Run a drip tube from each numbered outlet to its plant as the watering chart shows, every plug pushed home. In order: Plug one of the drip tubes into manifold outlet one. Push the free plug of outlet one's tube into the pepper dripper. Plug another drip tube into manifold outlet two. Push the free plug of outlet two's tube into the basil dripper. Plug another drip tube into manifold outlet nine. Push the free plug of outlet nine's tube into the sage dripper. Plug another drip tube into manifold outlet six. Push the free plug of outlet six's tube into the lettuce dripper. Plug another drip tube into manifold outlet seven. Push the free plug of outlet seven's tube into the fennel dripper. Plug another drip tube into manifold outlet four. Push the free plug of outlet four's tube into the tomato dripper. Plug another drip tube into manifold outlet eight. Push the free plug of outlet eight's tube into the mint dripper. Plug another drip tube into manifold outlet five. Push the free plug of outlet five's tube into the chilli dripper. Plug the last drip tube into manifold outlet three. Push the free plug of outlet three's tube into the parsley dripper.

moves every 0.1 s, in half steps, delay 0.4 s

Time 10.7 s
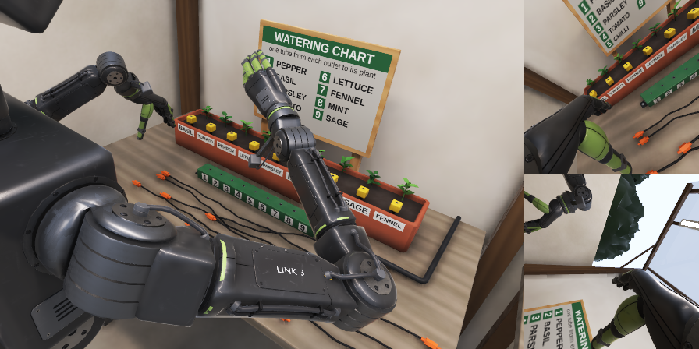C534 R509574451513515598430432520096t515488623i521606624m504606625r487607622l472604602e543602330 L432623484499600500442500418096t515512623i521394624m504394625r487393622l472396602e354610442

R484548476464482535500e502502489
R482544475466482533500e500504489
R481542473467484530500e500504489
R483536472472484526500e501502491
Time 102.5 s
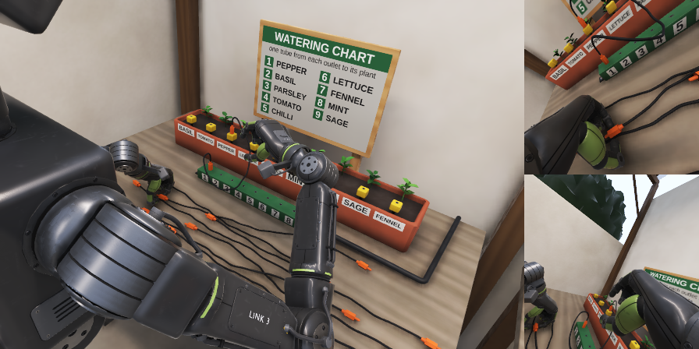C534 R500604431447565555475427563022t515521625i515573626m507543574r490540566l479539560e526629327 L439667459500600502457501410012t516480606i519448607m507456574r490460566l478461559e354631425

Lt501495499i501507498m500500497r500500497l500500498
Lt500495498i501508497m500500497r500500497l500500498
Lt501494498i502509496m500500497l500500498
Lt501494497i502510495m500500497r500499497l500499498
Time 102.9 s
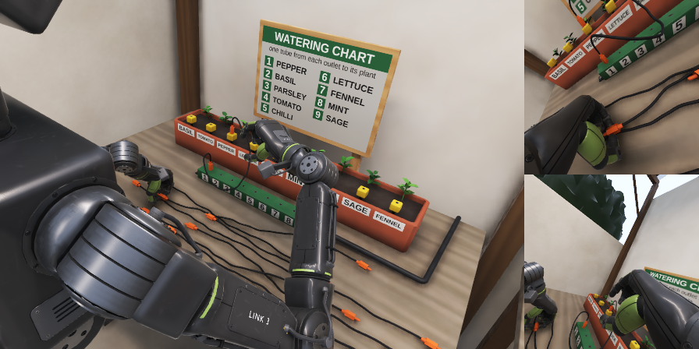C534 R500604431447565555475427563022t515521625i515573626m507543574r490540566l479539560e526629327 L439667459499600501457501410004t517472606i520449606m507456570r490460562l479460556e354631425

hold
Lt501494496i502511494m500500497l500499499
hold
Lm500499498r499499499l500499499
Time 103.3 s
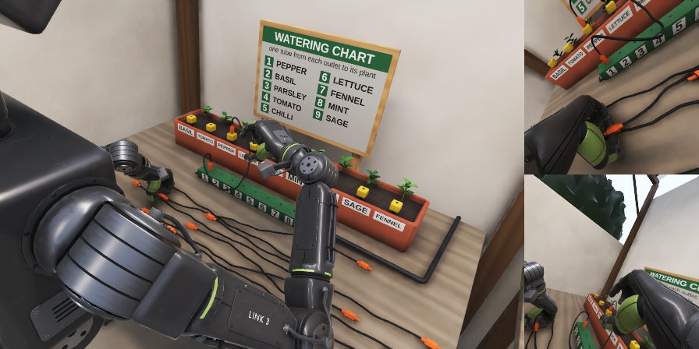C534 R500604431447565555475427563022t515521625i515573626m507543574r490540566l479539560e526629328 L439667459500600502457501410003t517470607i519448608m507456566r490460559l479461553e354631425

hold
hold
Li502512493r500498499
hold
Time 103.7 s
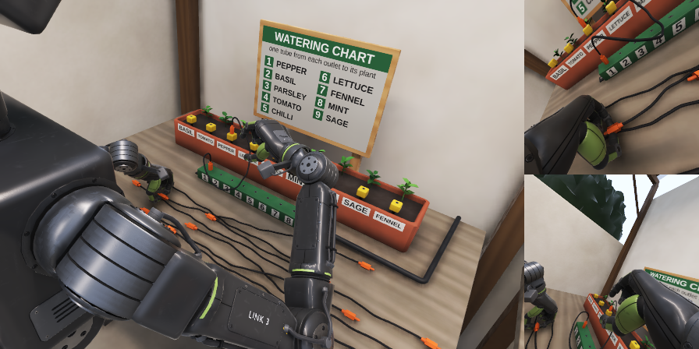C534 R500604431447565555475427563022t515521625i515573626m507543574r490540566l479539560e526629328 L439667459500600502457501410002t518469607i520448609m507456563r490459557l479459552e354631425

hold
L499498498
L499488498498502501500
L503472497495506498500
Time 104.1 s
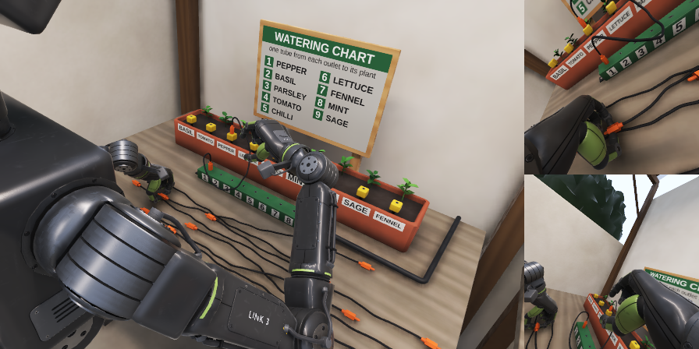C534 R500604431447565555475427563022t515521625i515573626m507543574r490540566l479539560e526629328 L439667459500600502457501410003t517469607i519448609m507455563r490457556l478458551e354631425

L507454495493512494500
L512438491487518490500
L520428490484524487500
L523426489482528486500e502468532
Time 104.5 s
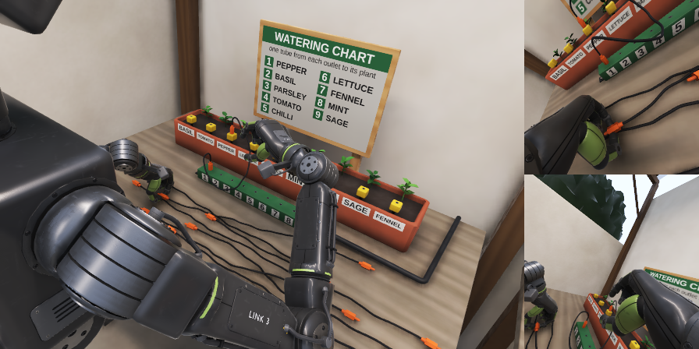C534 R500604432447565555475427563022t515521625i515573626m507543574r490540566l479539560e526629328 L439666459500600500456500410003t518469608i519447609m507455563r490457556l478458551e354630426

L526428485480530486500e506470532
L535436480479530485500
L544442476479530485500
L551448471479528485500
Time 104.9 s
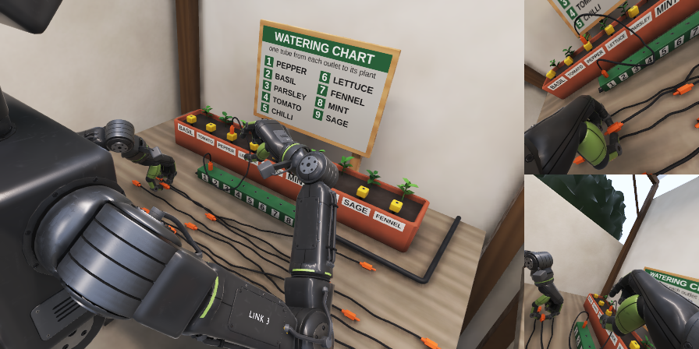C534 R500604431447565555475427563022t515521625i515573626m507543574r490540566l479539560e526629327 L443652457507599490443496418003t518469608i519447609m507455563r490457556l478458551e353624431

L555450470479528485500
L555452470482530486500
L555452470482530486500
R497500497 L557454469479528485500
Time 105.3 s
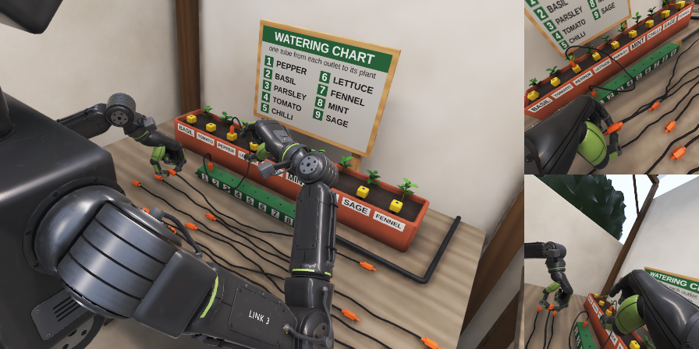C534 R500604432447565555475427563022t515521625i515573626m507543574r490540566l479539560e526629327 L452639452513595473425491434003t519469608i519447609m507455563r490457556l478458551e360621437

R490500495 L557454469479528485500
R476502492501500502500 L554454468481528484500
R461504489 L552454469482528486500
R450506487 L546460474484524487500
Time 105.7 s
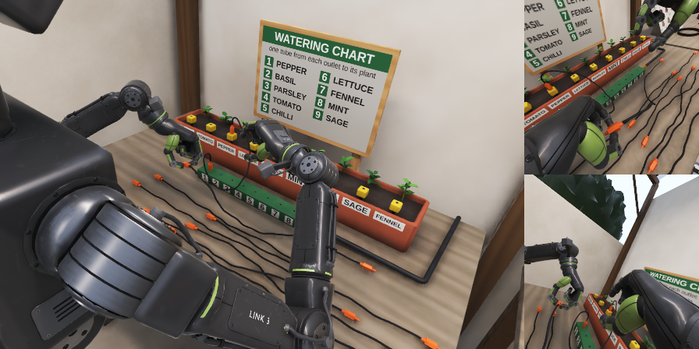C534 R500604432447565555475427563022t515521625i515573626m507543574r490540566l479539560e526629327 L464629445515588455412491454003t519469608i519447609m507455563r490457556l478458551e373621440

R449508490 L537468479487518490500
R458506493 L520482486492510495500
R473504496 L508492493497504497500
R486502497
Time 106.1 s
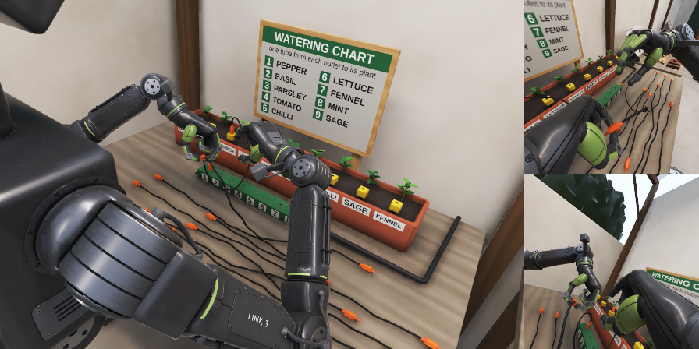C534 R494605430447565555476426563022t515521625i515573626m507543574r490540566l479539560e524631325 L476619438513579440403496475003t519469608i519447609m507455563r490457556l478458551e387620442

L499496498500500500500
L497498499
hold
hold
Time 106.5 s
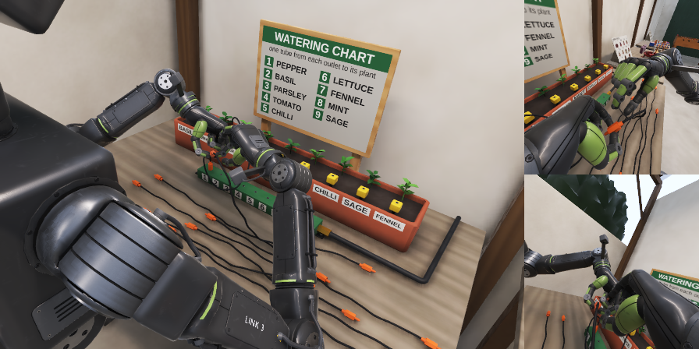C534 R486607429447565555476426563022t515521625i515573626m507543574r490540566l479539560e522633325 L480616435511575435402499482003t519469608i519447609m507455563r490457556l478458551e391619442

L499498498
hold
hold
hold
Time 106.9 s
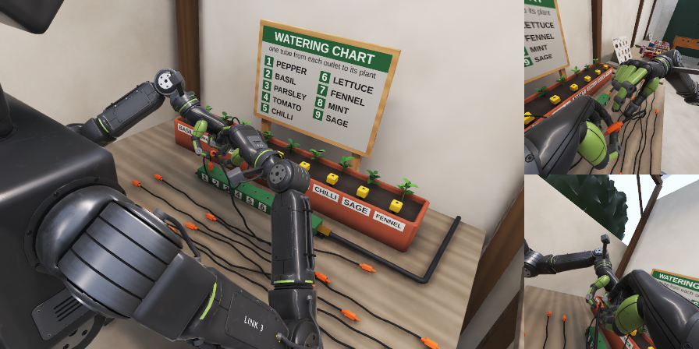C534 R486607429447565555476426563022t515521625i515573626m507543574r490540566l479539560e522633325 L480616435511575435402498482003t519469608i519447609m507455563r490457556l478458551e391619442

hold
R497498499
hold
hold
hold
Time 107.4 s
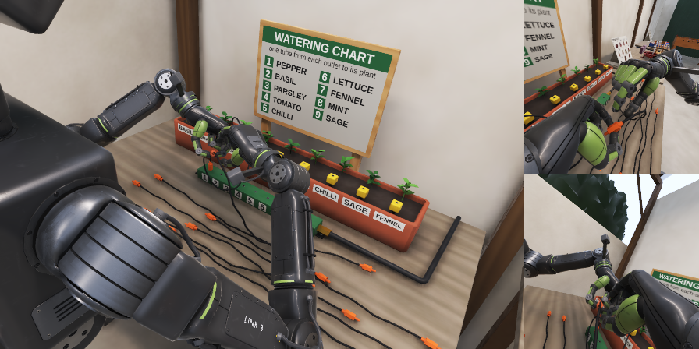C534 R486607429447565555476426563022t515521625i515573626m507543574r490540566l479539560e522633325 L480616435511575435402498482003t519469608i519447609m507455563r490457556l478458551e391619442

hold
hold
Li503513491
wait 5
L499498498
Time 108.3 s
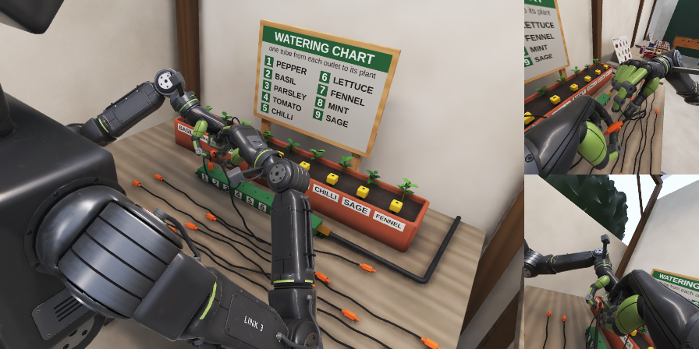C534 R486607429447565555476426563022t515521625i515573626m507543574r490540566l479539560e522633325 L480616435511575435402498482003t519469607i519447609m507455563r490457556l478458551e391619442

hold
hold
hold
R491502504503494497500t500503500i500497500
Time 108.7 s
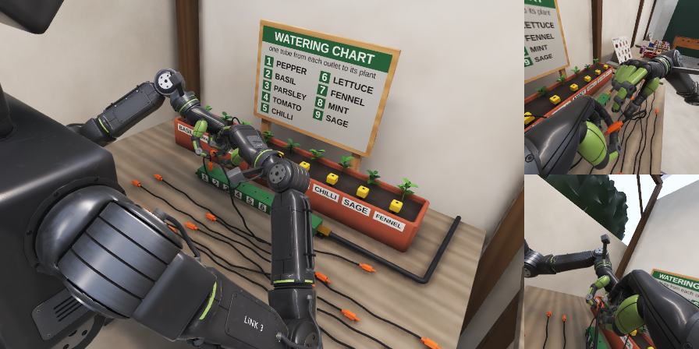C534 R486607429447565555476426563022t515521625i515573626m507543574r490540566l479539560e522633325 L480616435511575435402498482003t519469608i519447609m507455563r490457556l478458551e391619442

R481508507506488493500t500506500i500494500
R478512511510484492500 L499498498
R479512512512482491500t500505500i500494500
R485510512509482490500t500505499i500495499r500500499l500500499
R493506509508486493500t500501500i500499500r499500500l500499500
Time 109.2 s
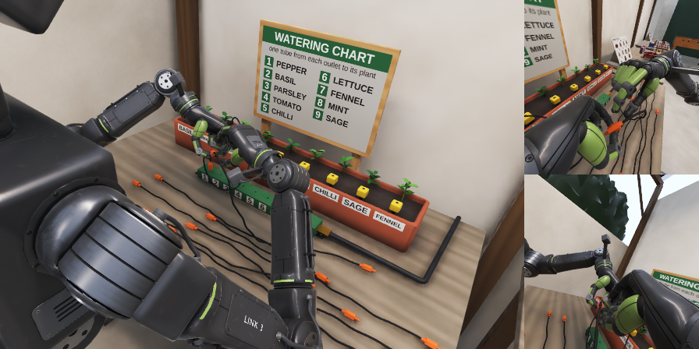C534 R485608430446565554473426561020t515522625i515572626m507543574r490540566l479539560e521633327 L480616435511575435402498482003t519469608i519447609m507455563r490457556l478458551e391619442

R497502503505492496500t500501500i500499500r499500500
Rr500500501
hold
hold
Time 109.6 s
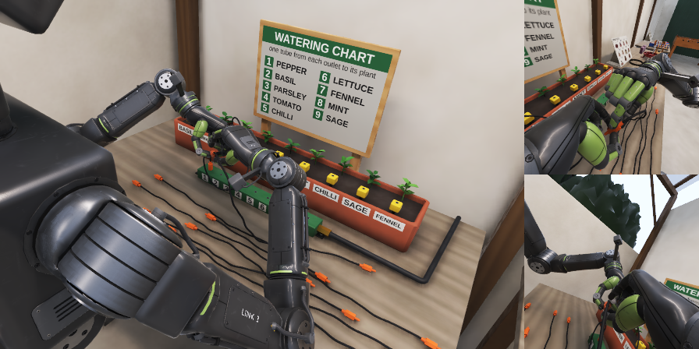C534 R481611433444564552460424551010t515529624i515565625m507543574r490540566l479539559e519634332 L480616435511575435402499482003t519469608i519447609m507455563r490457556l478458551e391619442

Rl500501500
hold
hold
hold
hold
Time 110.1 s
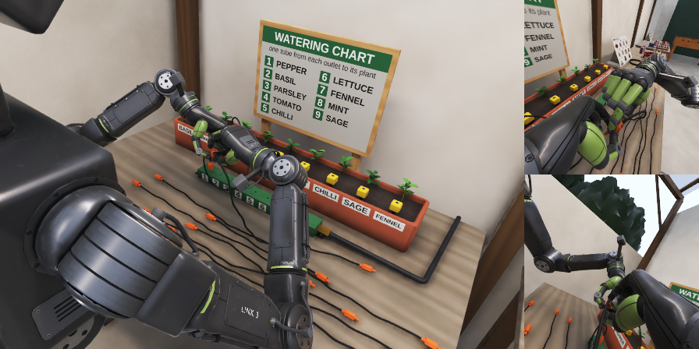C534 R481611433443564551458424550010t515529624i515565626m507543574r490540567l478539560e519633333 L480616435511575435402498482003t519469608i519447609m507455563r490457556l478458551e391619442

Rt500504500i500496500
Rt500505500i500495500
Rt500505500i500494500
Rt500506500i501494500
Rt500506500i501494500
Rt500503499i500497499r500500499
Rt501511496i502490496m500500498r500500498l501500498
Rt502518493i503483493m500500497r500500497
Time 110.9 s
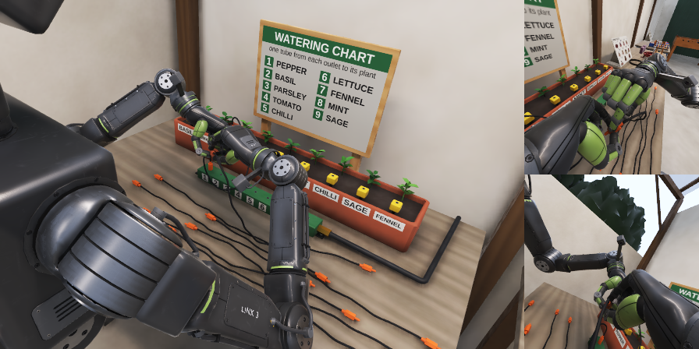C534 R481611433443564551458424550004t515532625i516559626m507543574r490540567l478539560e519633332 L480616435511575435402499482003t519469608i519447609m507455563r490457556l478458551e391619442

Rt502522492i504481492r500500497l501500497
Rm500500497r500500497
Ri502481492m500500497r500500497l501500497
Rm500500497r500500497
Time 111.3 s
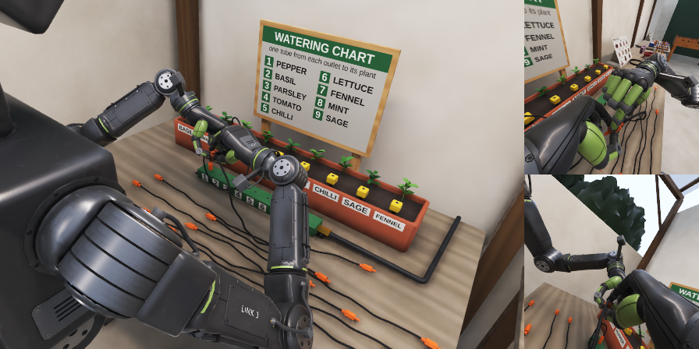C534 R481611433443564551458424550001t515534625i516557625m507543573r490540565l479539558e519633332 L480616435511575435402498482002t519469608i519448608m507455563r490457556l478458551e391619442

Rm500500497r500500497l500500498
Rt504520492m500500497r500500497l500500498
hold
Rm500500497r500501498l500501498 Lt499495496i502511494
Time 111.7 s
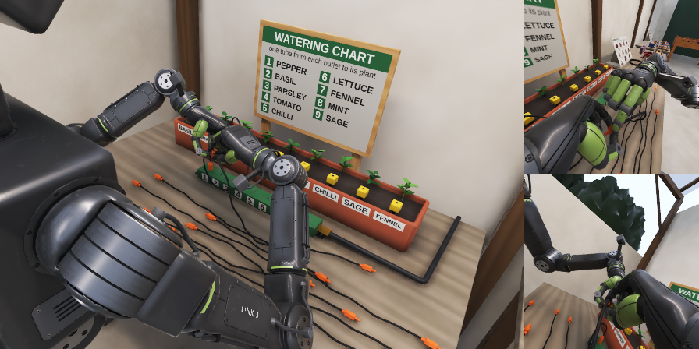C534 R481611433443564551458424550000t515534624i517557625m507543569r490540561l479540555e519633332 L480616435511575435402499482002t519469608i519448608m507455563r490457556l478458551e391619442

Lt500498498i501505498
Lt500501500i500500499
Rm500501498r499501498l500501499 Lt500503500i499498499
Lt500505500i500496499
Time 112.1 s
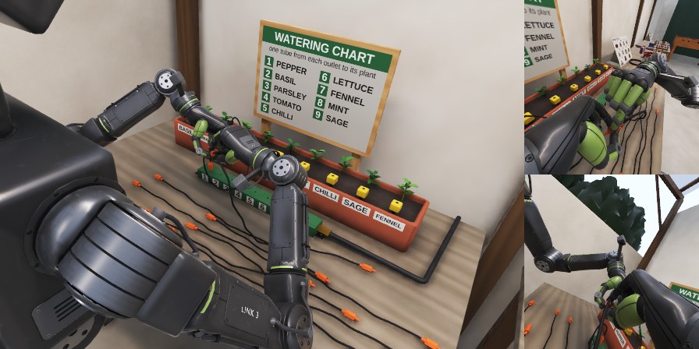C534 R481611433443564551458424550001t515534624i516557625m507543566r490540559l479540553e519633332 L480616435511575435402498482003t519469608i519447608m507455563r490457556l478458551e391619442

Lt498513500i498482499m500501504r500502504l500501501
Rm500501499r500502499l500501499 Lt497514500i497474498m500501506r500501503l501502505
Lt497508499i497480499r500502507l500501504
Lt499501498i499493500m499500506r500500504l500501503
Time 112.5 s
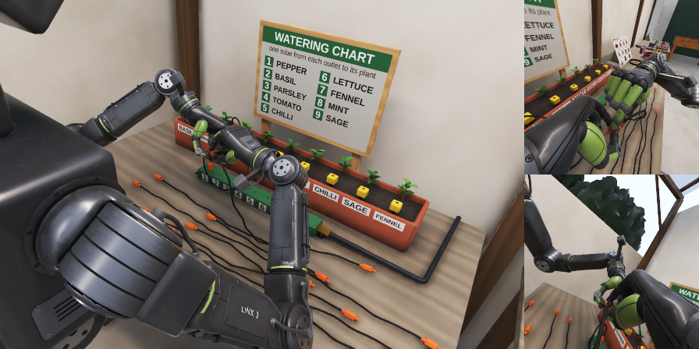C534 R481611433443564551458424550001t515534624i516557625m507544563r490541557l478541552e519633332 L480616435511575435402498482007t519472608i519445608m507455563r490457556l478458551e391619442

Li500502501m499500506r500500504l500500502
Lr500500502
Lt500499500m500500503r500500502l500500502
L498500501
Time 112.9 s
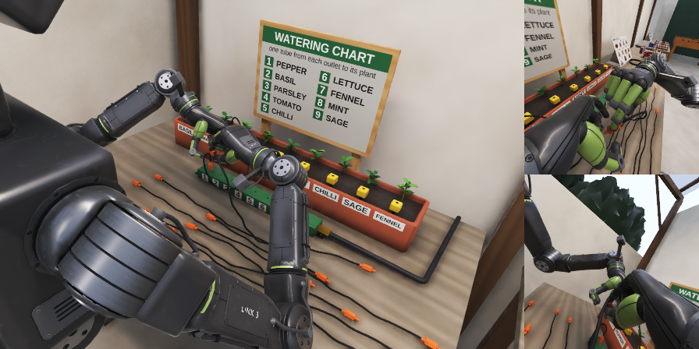C534 R481611433443564551458424550002t515534624i516557625m507545563r490543556l478542551e519633333 L480616435511575435402498482030t516484607i516421607m507456569r490459562l478460555e391619442

L497504508r500500502l500500502
L496508517r500501501
L490502530r500501501
L480494542r500501501l501500501
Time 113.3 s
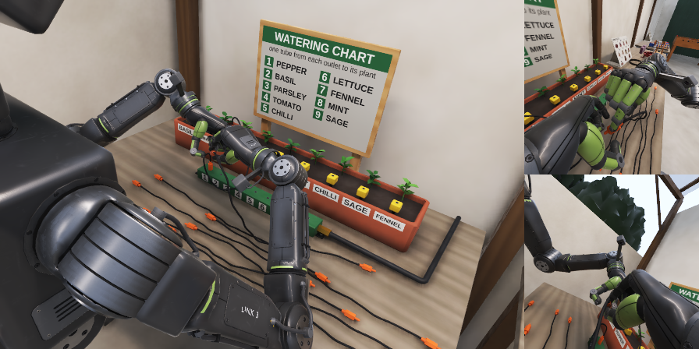C534 R481611433443564551458424550002t515534624i516557625m507545563r490543556l478542551e519633333 L480616436511575435402498482026t516482607i516424608m506456574r490459564l478460557e391619442

R498498501500502500500 L462488551503498501500
R497498503497502499500 L442488555505494502500
R492502514492506501500 L423494556508492503500
R487508527484512502500 L410500555508492503500l500501500
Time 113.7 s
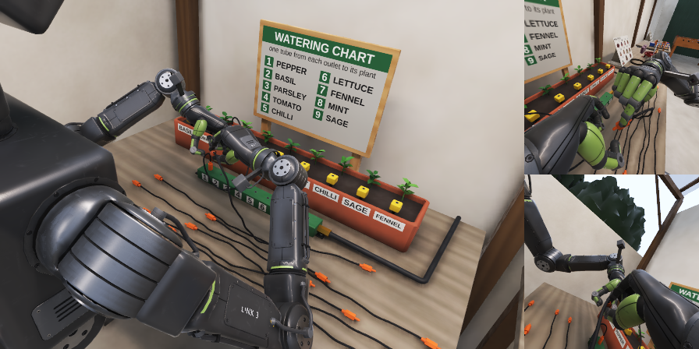C534 R481611433443564551458424550002t515534624i516557625m507545563r490543556l478542551e519633333 L478617442511575435402498482026t516482607i516424608m506456574r490459566l478460559e390618443

R481512540477518501500 L405504554506492504500
R478514549473520502500 L404506552507492506500
R480516553471522503500 L406506552508492505500
R480516553468524502500 L407504553508492505500
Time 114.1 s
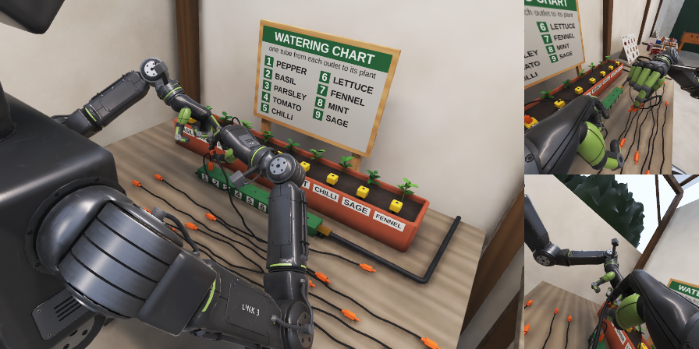C534 R480612436445567550462427557002t515534624i516557625m507545563r490543556l478542551e519632335 L463616455513579440403497476026t516482607i516424608m506456574r490460566l479461559e378615445

R480516553468524502500 L409506553507492506500
R480516553471522503500 L410506550507492506500
R488516552471522503500e486472557 L419504545506494504500
R498516550468524502500t502520493e494460556 L432502535506496504500
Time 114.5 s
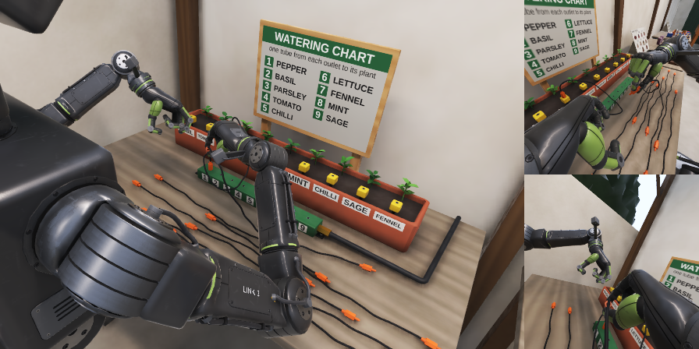C534 R476617448452577542474442577002t515534624i516557625m507545563r490543556l478542551e519628344 L442617467513582445405495470026t516482607i516424608m506456574r490460566l479461559e363612444

R511518551468524502500e489460554 L459500520505496502500
R520520550471524503500e482462554 L480498510
R521520550471522503500 L494498502501500502500
R524520551471522503500
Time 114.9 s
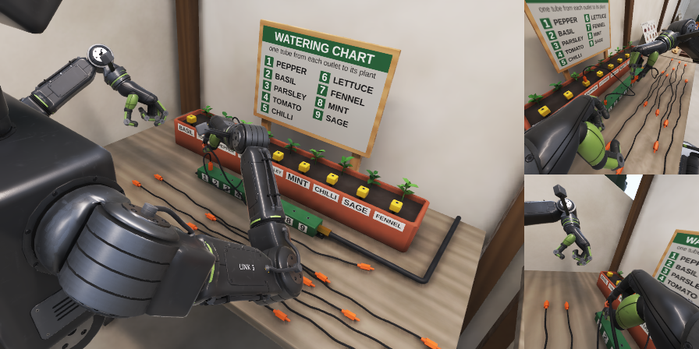C534 R473621460456585530489462592002t515534624i516557625m507545563r490543556l478542551e516622357 L424619478513585449407494465026t516482607i516424608m506456574r490460566l479461559e352609442

R523520549470522501500
R522524545472520500500e471446552
R515528533479516502500e480454538
R512536519487512501500e490468523 L500498496
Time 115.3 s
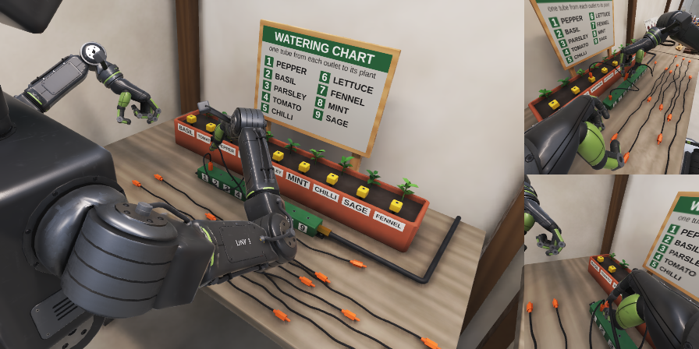C534 R478627471458589517506484598002t515534624i516556625m507545563r490543556l478542551e511614368 L421619479513586450407493464026t516482607i516424608m506456574r490460566l479461559e351608442

R507544508e495488510
R503548501500502500500e499500503
R501550497e500504500
R501544497e500502500
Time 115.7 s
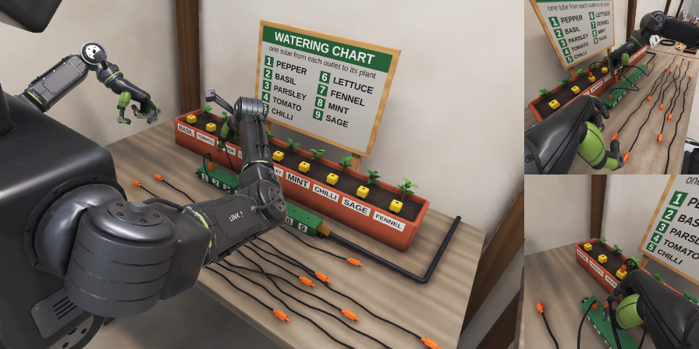C534 R482634479459591507518501598002t515534624i516556625m507545563r490543556l478542551e507604376 L421619479513586450407493464026t516482607i516424608m506456574r490460566l479461559e351608442

R500534496e500500500
R500524496e498500501
hold
R500502496
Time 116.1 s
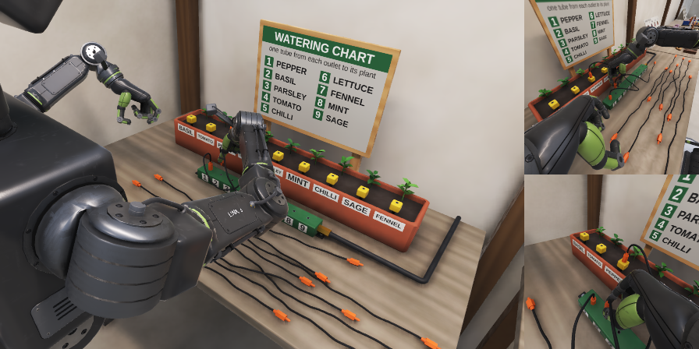C534 R482645479459591507519501598002t515534624i516557625m507545563r490543556l478542551e508605376 L421619479513586450407493464026t516482607i516424608m506456574r490460566l479461559e351608442

hold
hold
hold
hold
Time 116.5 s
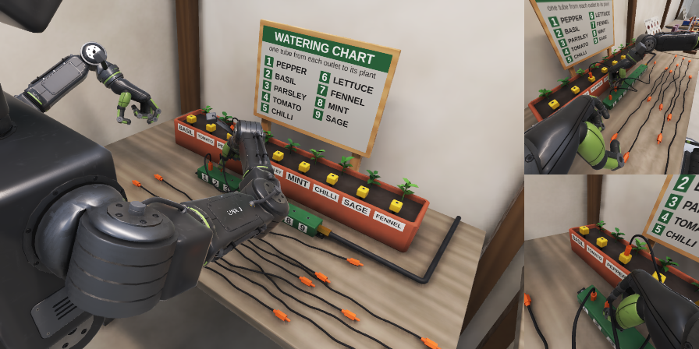C534 R482648479459591507519501598002t515534624i516557625m507545563r490543556l478542551e508605376 L421619479513586450407493464026t516482607i516424608m506456574r490460566l479461559e351608442

hold
hold
R500496496
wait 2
R503500497499500503500
R503502497500500504500
R502504495500500506500
R502506495500500506500
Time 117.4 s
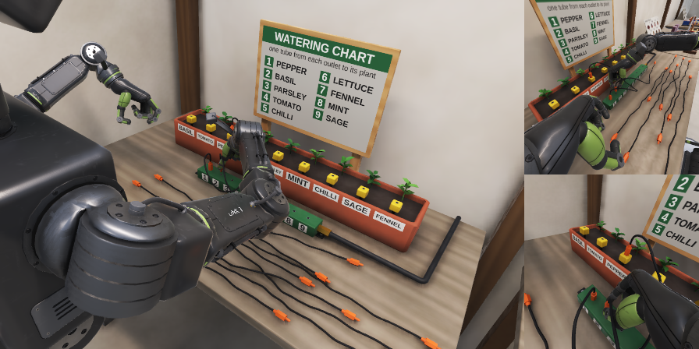C534 R482648479459591507519501598002t515534624i516557625m507545563r490543556l478542551e508605376 L421619479513586450407493464026t516482607i516424608m506456574r490460566l479461559e351608442

R503508497502500506500
R501508497501500504500
R500510496
R499508496e498494505
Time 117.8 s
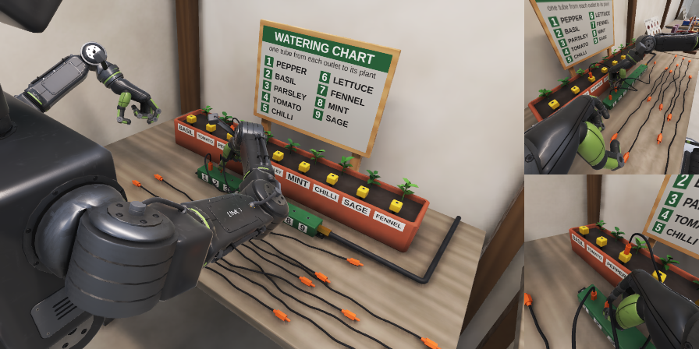C534 R482650479456589507519502598002t515534624i516557625m507545563r490543556l478542551e508606375 L421619479513586450407493464026t516482607i516424608m506456574r490460566l479461559e351608442

R500508496e501492504
Re502492506
hold
hold
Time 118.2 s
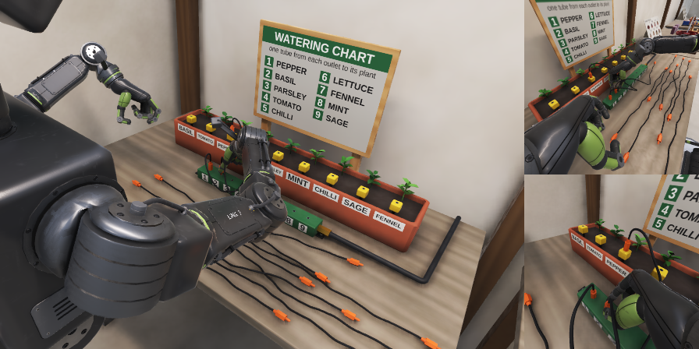C534 R482652479454588507519502598002t515535624i516556625m507545563r490543556l478542551e508606375 L421619479513586450407493464026t516482607i516424608m506456574r490460566l479461559e351608442

hold
R500508496t503528488i505474487
R500514494t503529487i505473486
R500520494i505472486
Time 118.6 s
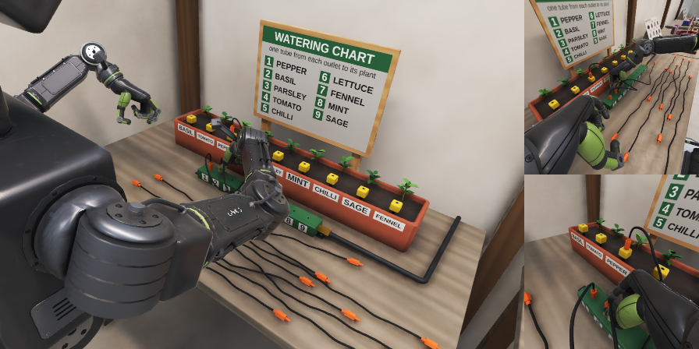C534 R483652479454588507519502598002t515534624i516556625m507545563r490543556l478542551e508605375 L421619479513586450407493464026t516482607i516424608m506456574r490460566l479461559e351608442

R502526493 L501498497
R501530491
R501528491 L502498499
R502518493
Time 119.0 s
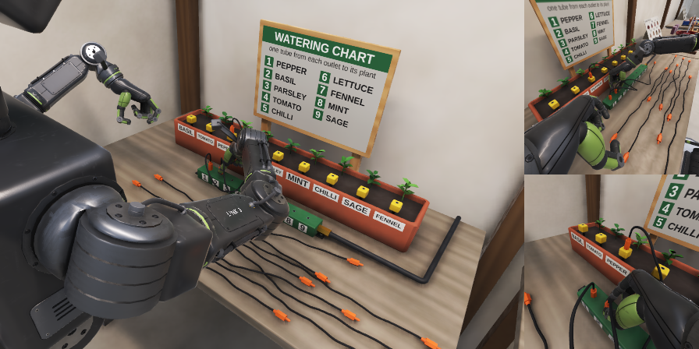C534 R482653479454588508519501598001t515535624i516556625m507545563r490543556l478542551e508606375 L421619479513586450407493464026t516482607i516424608m506456574r490460566l479461559e351608442

R502512493
R500504496
R501500497
R501498497
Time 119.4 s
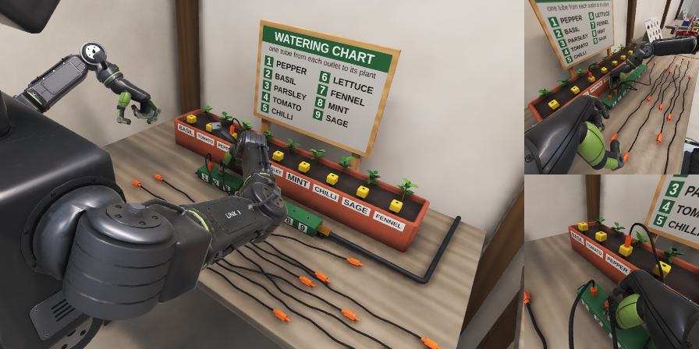C534 R483654479454588508519501598001t515535624i517556625m507545563r490543556l478542551e508607375 L421619479513586450407493464026t516482607i516424608m506456574r490460566l479461559e351608442

hold
hold
R501496497t503527489i504474488
R501494497t503525490i504476489
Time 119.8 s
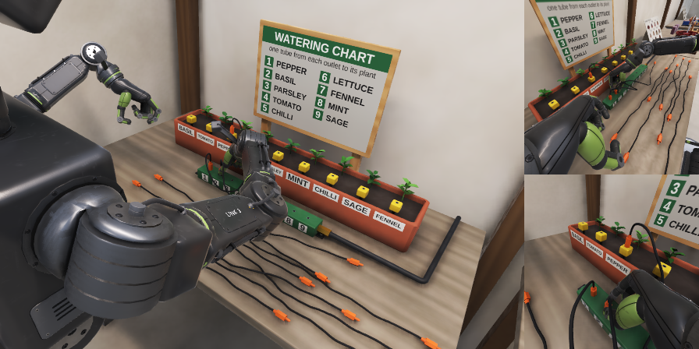C534 R482654479454588507519502598001t515535624i517556625m507545563r490543556l478542551e508606375 L421619479513586450407493464026t516482607i516424608m506456574r490460566l479461559e351608442

R501492497t503524491i504477490
Rt503524491
Rt503523491i504478490
Ri504478491
Rt503523492i504479491
hold
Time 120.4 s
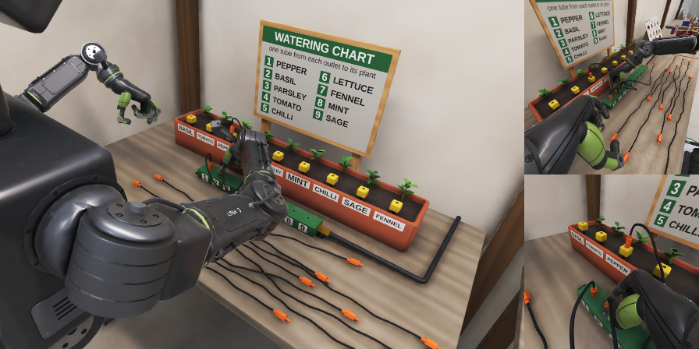C534 R483654479454589507519502598001t514535624i517556626m507545562r490543556l478542551e508606375 L421619479513586450407493464026t516482607i516424608m506456574r490460566l479461559e351608442

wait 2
Rt503519493i504482493m500500501r500500501l500499501
Rt502507497i501495497m500498504r500499504l501498502
Rt501492499i499511499m500499506r500498508l501499505
Rt501486500i496516500m500498509r500499506l501498505
R499496496t501485500i497517500m499499508r500499503
Rt500490500i498510500m500498504r500500502l500500502
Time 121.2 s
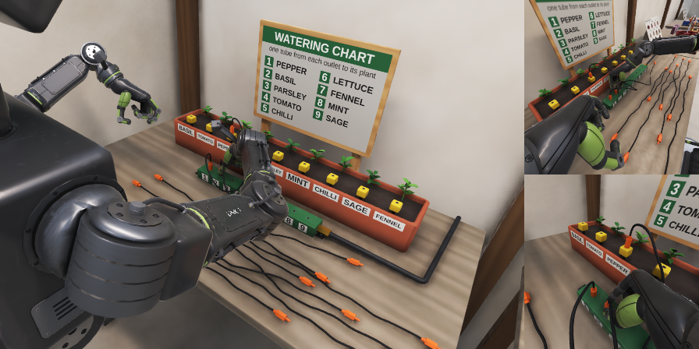C534 R483654479454589507519502598001t515535625i519557626m507545563r490543556l478542551e508606375 L421619479513586450407493464026t516482607i516424608m506456574r490460566l479461559e351608442

Rt499497500i499503500m500501503r500500502l500500502
Ri500499500m500501501r500500502
R500496496t500501500r500500502l500500502
R502494495r500499501
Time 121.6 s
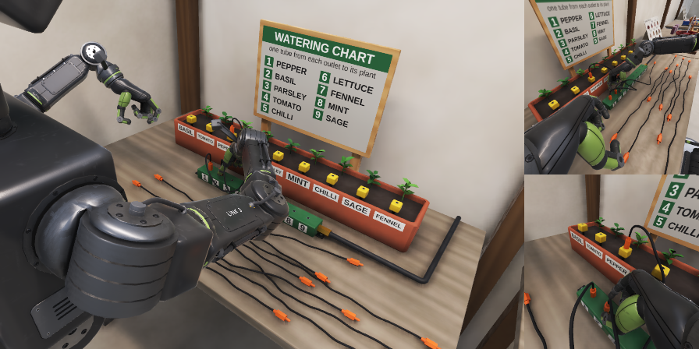C534 R483653479454589507519502598021t515521624i515573626m506543573r490541563l479539556e508606375 L421619479513586450407493464026t516482607i516424608m506456574r490460566l479461559e351608442

R507486495r500499501l500500501
R511472496
R515452494
R519434493
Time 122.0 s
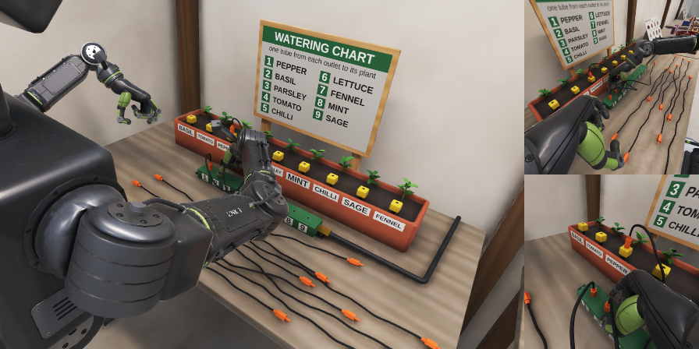C534 R483653479454589507519502598023t515520624i515573625m506543574r490541565l478540559e508606375 L421619479513586450407493464026t516482607i516424608m506456574r490460566l479461559e351608442

R522416489499500496500
R523404482499498492500
R527402476497498486500e533442498
R532406472496500478500
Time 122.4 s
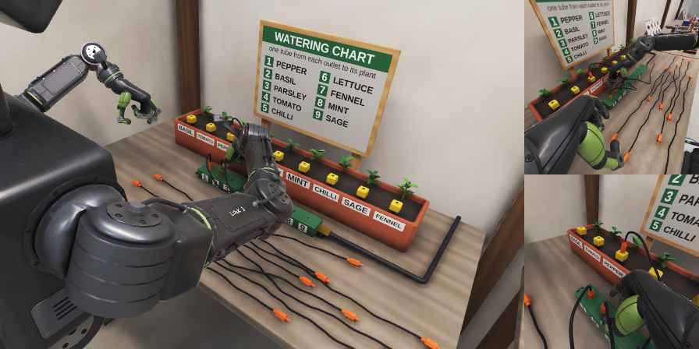C534 R485646478454589507519502598023t515521624i515573625m506543574r490540566l478540559e512602375 L421619479513586450407493464026t516482607i516424608m506456574r490460566l479461559e351608442

R532420472496500478500
R525444475496500484500
R513468484496500491500
R506484493
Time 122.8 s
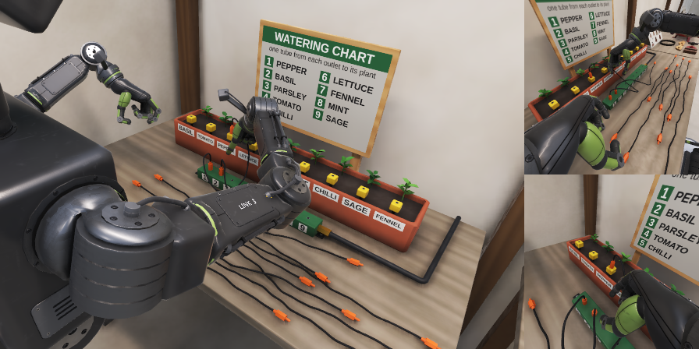C534 R491626475462592506519502598023t515521624i515573625m506543574r490540566l478540559e520591373 L421619479513586450407493464026t516482607i516424608m506456574r490460566l479461559e351608442

hold
hold
hold
hold
